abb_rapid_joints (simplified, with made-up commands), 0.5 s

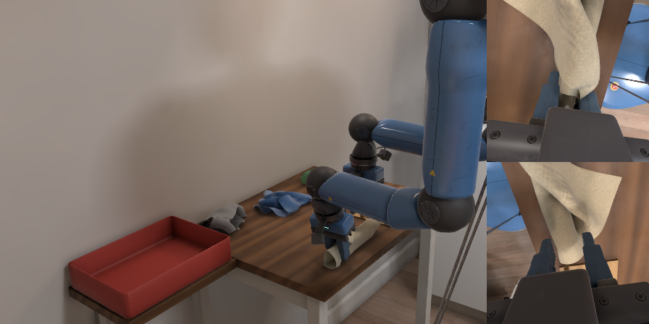R joints -26 3 97 0 -100 -67, 416 -50 79, 0 0 -100, 100 6 0, 37. L joints -10 -7 95 19 -83 -76, 392 89 20, 4 -34 -94, -99 -10 0, 23. Torso joints 738. Base. Camera -336 1121 702, 67 -66 -33, -71 -70 -5
T_ROB_R: MoveAbsJ [-26.4,3.1,97.1,-0.2,-100.4,-67.3], v10, fine, tool0;
T_ROB_R: g_MoveTo 36.9;
T_ROB_L: MoveAbsJ [-9.6,-7.0,95.1,19.1,-83.1,-76.0], v10, fine, tool0;
T_ROB_L: g_MoveTo 23.3;
Set_torso [738.0];
Set_base [0.0,0.0,0.0];

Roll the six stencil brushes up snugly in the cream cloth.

T_ROB_R: MoveAbsJ [-28.2,11.1,86.0,-0.1,-97.3,-59.7], v150, fine, tool0;
T_ROB_R: g_MoveTo 53.5;
T_ROB_L: MoveAbsJ [-9.7,-6.9,95.1,19.1,-83.0,-76.0], v10, fine, tool0;
T_ROB_L: g_MoveTo 20.6;
Set_base [0.1,0.0,0.0];
